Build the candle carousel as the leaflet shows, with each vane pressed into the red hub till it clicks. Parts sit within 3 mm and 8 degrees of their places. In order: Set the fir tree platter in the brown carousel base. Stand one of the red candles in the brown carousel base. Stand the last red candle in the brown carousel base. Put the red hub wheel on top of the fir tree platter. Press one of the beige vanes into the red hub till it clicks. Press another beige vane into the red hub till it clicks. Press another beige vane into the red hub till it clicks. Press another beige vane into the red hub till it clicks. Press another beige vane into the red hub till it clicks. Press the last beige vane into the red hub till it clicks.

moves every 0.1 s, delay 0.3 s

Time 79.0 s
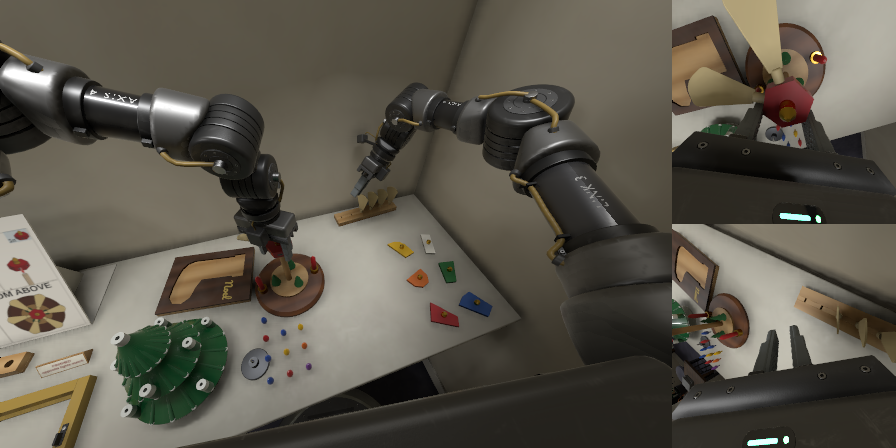C548 R517616388458590490552533579018e572539337 L466609324500600500596500472051e411516309

R514511516509503486500e485496500
R511508512507502489500
R505503506
R502500502501501499500
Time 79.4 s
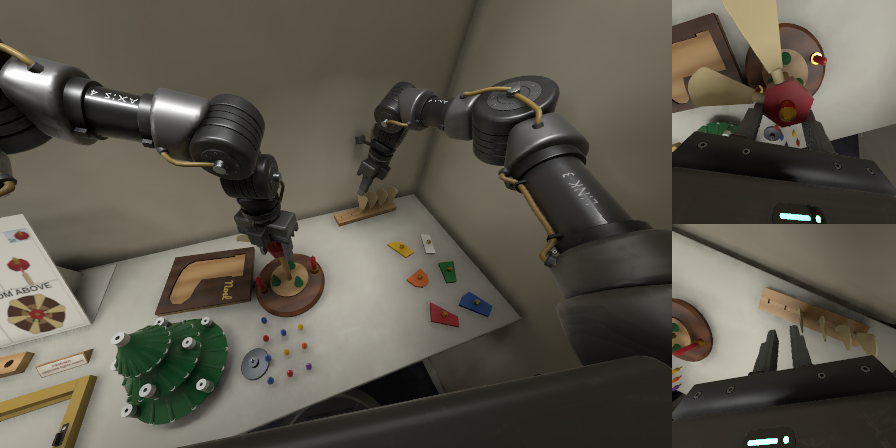C548 R524621396479598506560508579018e566537337 L466609324500600500596500472051e411517309

hold
hold
hold
R498510501
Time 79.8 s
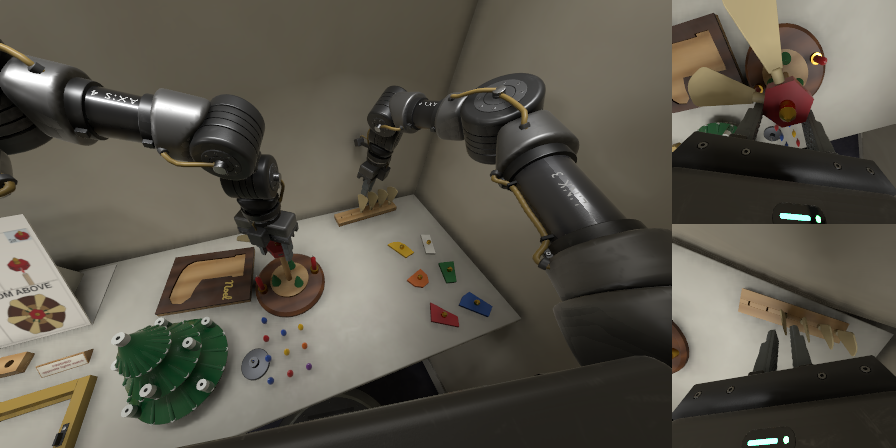C548 R526623398486598510562500578018e565538337 L466609324500600500596500472051e411517309

R497520502501501500500
R496527503
R496527504
R496525503
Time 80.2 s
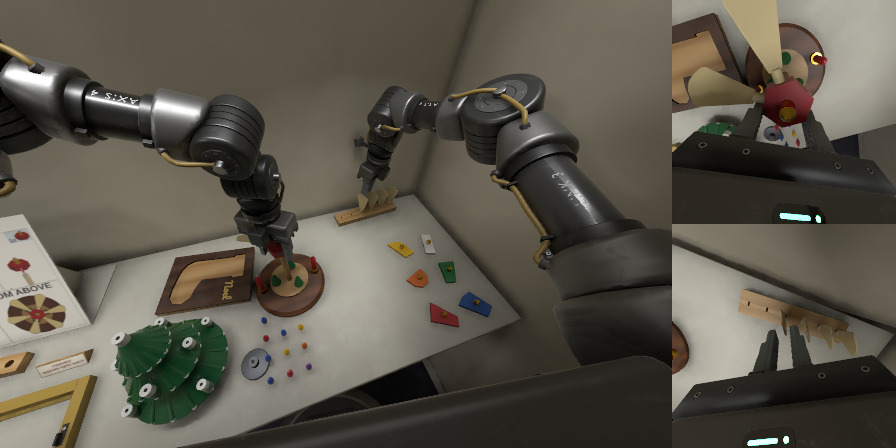C548 R526625399486598511562500578018e564541338 L466609324500600500596500472051e411517309

R498521502
R499513501
hold
hold
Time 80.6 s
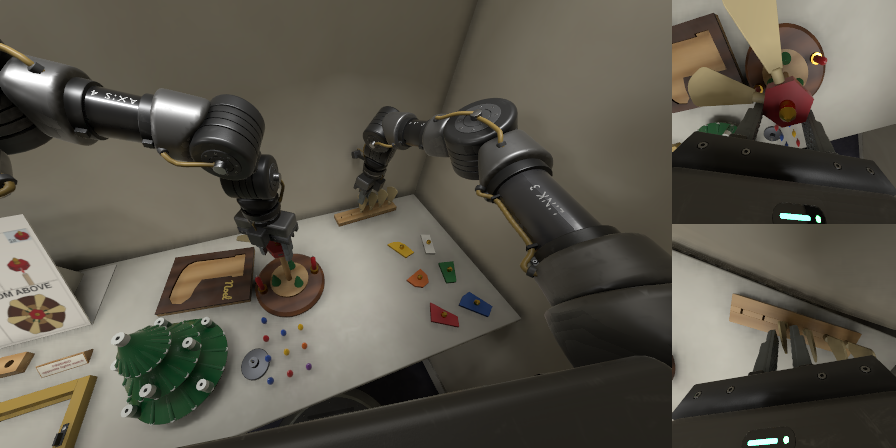C548 R524636400486598511563500578018e560549338 L466609324500600500596500472051e411517309

R500499500500500500482
hold
hold
hold
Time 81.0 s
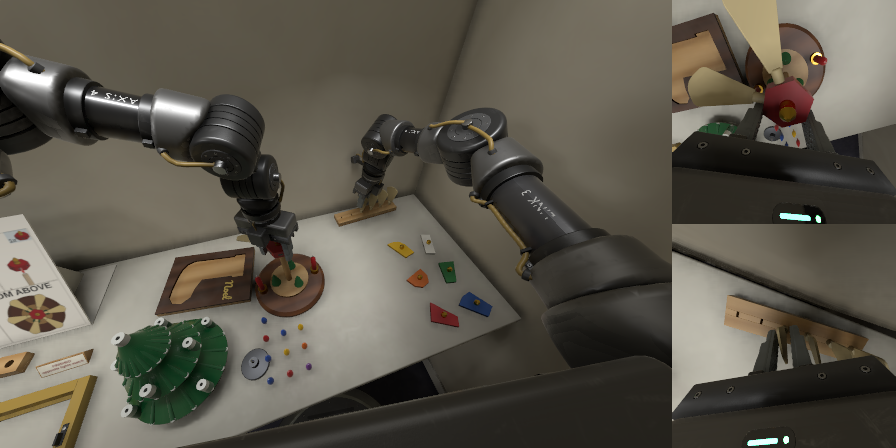C548 R524639400486598511563500578018e560550338 L466609324500600500596500472051e411517309

R500498500
R500486500
R499473499499500501500
R495464493496498505500
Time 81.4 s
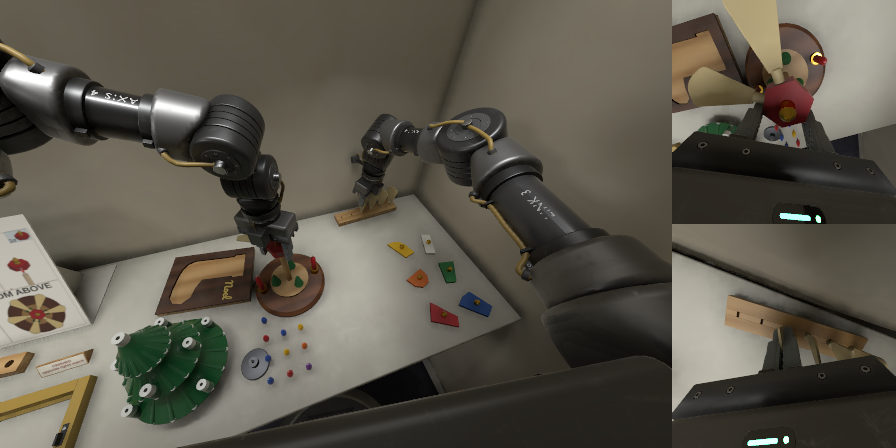C548 R524638400486598511563500578002e559549338 L466609324500600500596500472051e411517309

R490463487494497509500
R487465483492497513500e517479497
R486469481490496515500
R485470480489496515500
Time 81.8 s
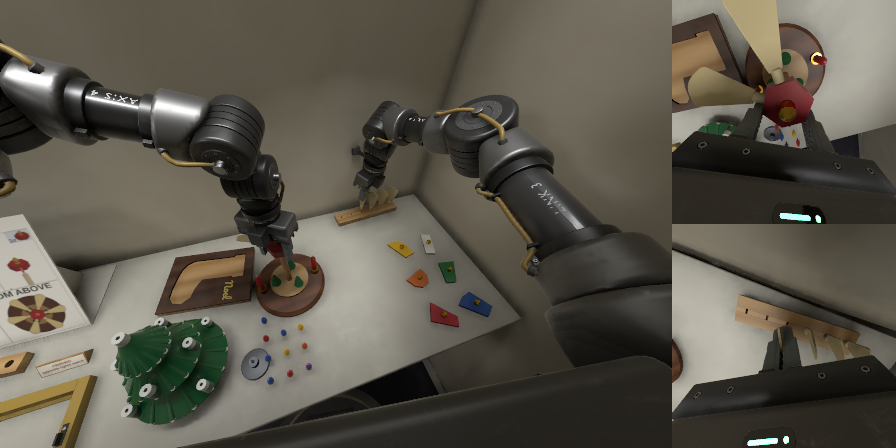C548 R522627398481598508561505579002e563541338 L466609324500600500596500472051e411517309

R484470480489496516500
R485470480490496516500
R485471480490496516500
R486473481489496515500
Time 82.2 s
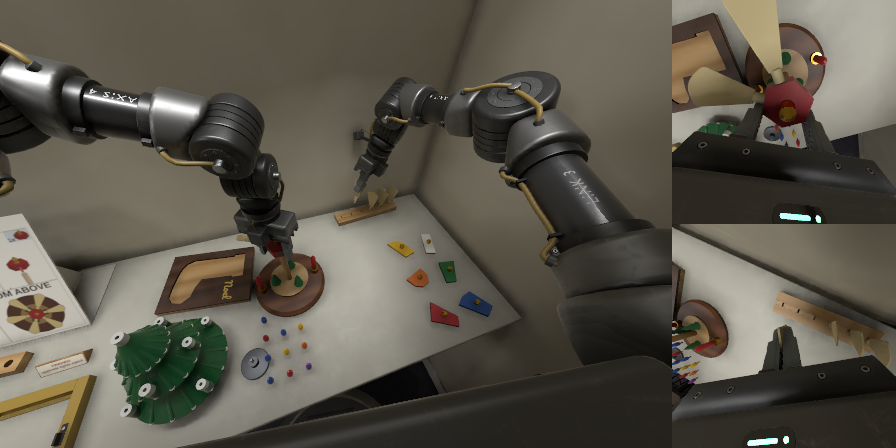C548 R517615392464593495555525579002e568536337 L466609324500600500596500472051e411516309

R485476480489496515500
R485479480490496515500
R485482480490496516500
R485485479489496516500
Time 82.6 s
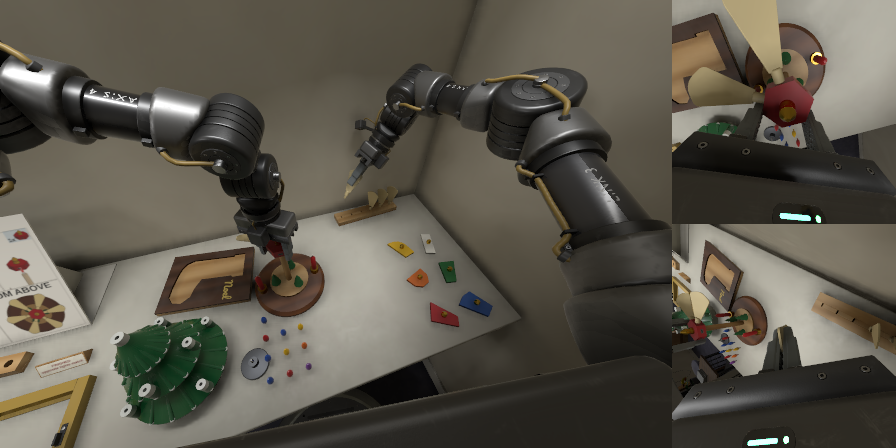C548 R510601382443579478540551576002e575536336 L466609324500600500596500472051e411516309

R486489479489496515500
R485493479490496515500
R485497479490496516500
R485502478490496516500
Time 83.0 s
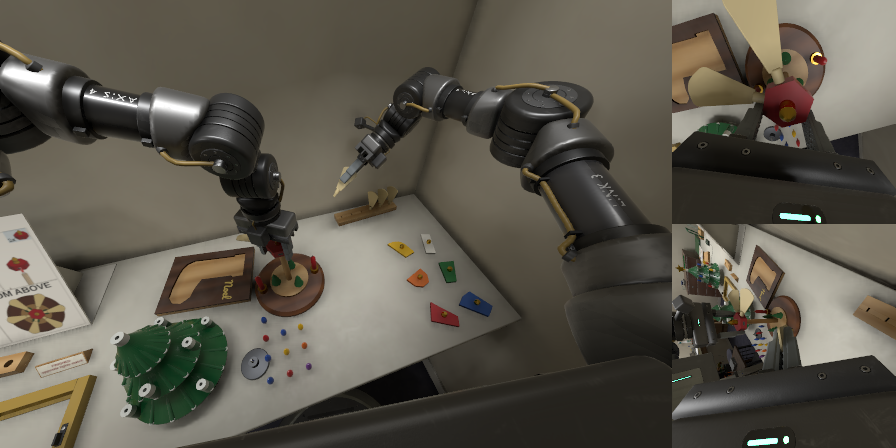C548 R503594374429560463523569569002e579542337 L466609324500600500596500472051e411516309

R485506478490497516500
R485511478490497515500
R486515478490496515500
R485517477490496516500
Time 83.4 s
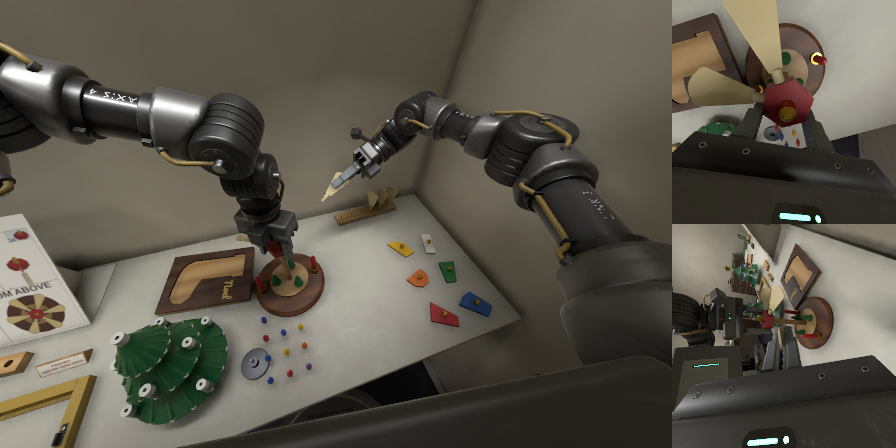C548 R497593364420537452502581559002e583556336 L466609324500600500596500472051e411516309

R485518477490496515500
R484517476490497514500
R482516475491497513500
R482510477494498509500
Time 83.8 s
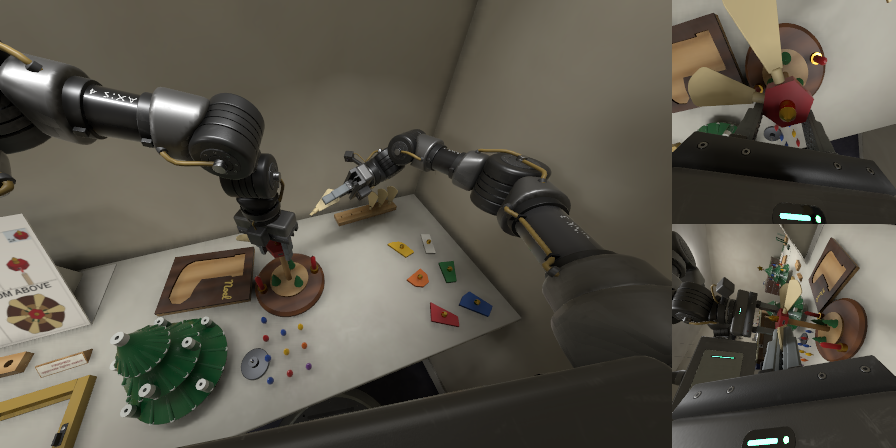C548 R491600355418511444480587546002e581573334 L466609324500600500596500472051e411516308

R484504483498499504500
R491501490
R497500496
hold
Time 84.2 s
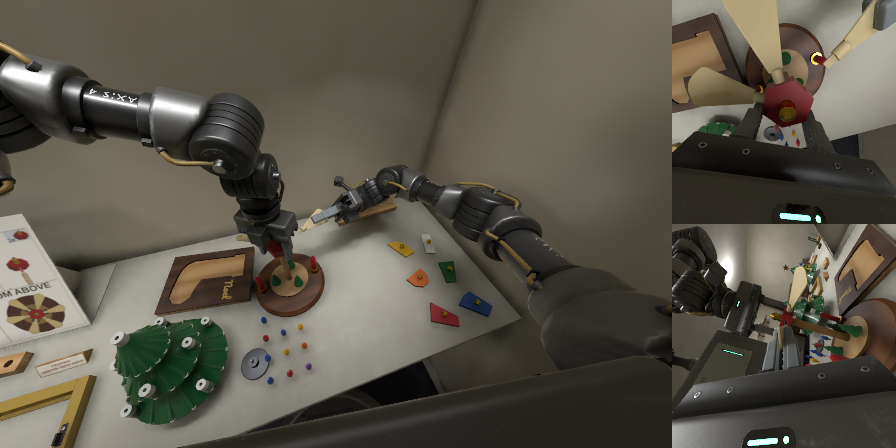C548 R483605345420492441465587535002e578586331 L466609324500600500596500472051e411516308

hold
hold
R496500497500501500500
R493500494
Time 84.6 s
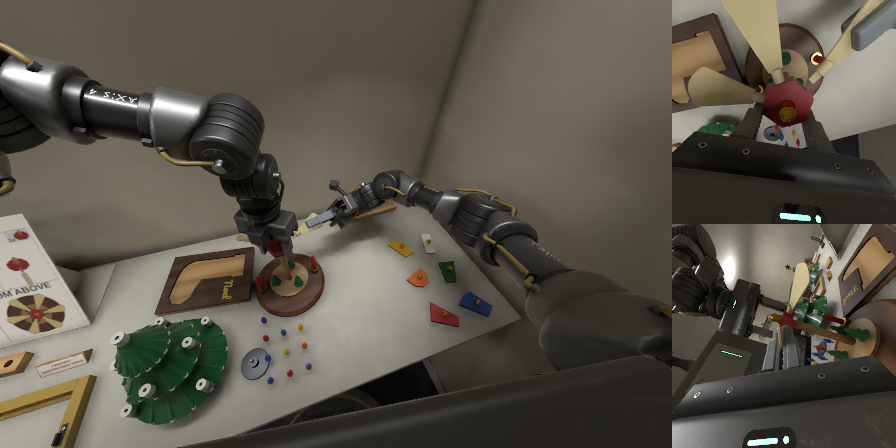C548 R482605344420491441465587535002e578587331 L466609324500600500596500472051e411516309

R492500492500501501500
R493499493
R493500493 L501500500
R493500493 L502500501
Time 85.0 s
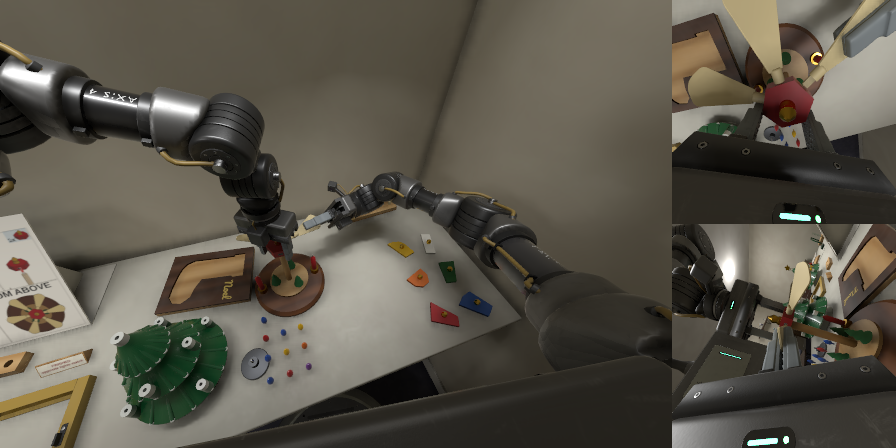C548 R479605342419491442465586536002e578590330 L466609324500600500596500472051e411516309

R494500493 L503500502
R493500492 L505500504
R492500492
R493500494 L504500504
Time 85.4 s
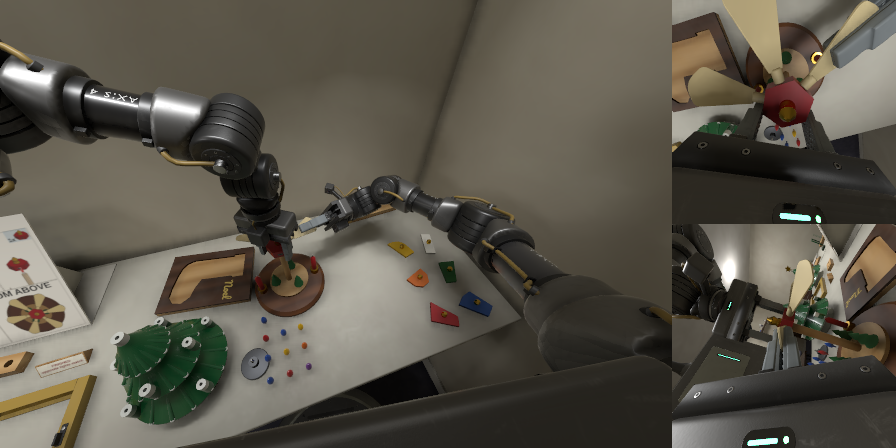C548 R478605340419491442465586536002e578592329 L466609324499600499596500472051e412516309

R497499497 L502500502
R501499501 L501500500
R502500502 L500500499
hold
